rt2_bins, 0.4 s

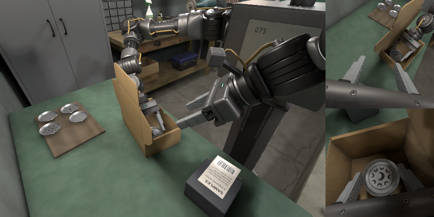R 448 -242 883, 18 72 -67, 97 -24 0, 74. L 504 -53 1119, 25 -67 -70, -94 -35 0, 60. Base. Camera 759 115 1371, -56 -55 -61, -70 71 0

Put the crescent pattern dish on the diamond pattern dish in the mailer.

0 128 128 126 128 128 127 49 128 128 128 128 128 128 115 128 128 128
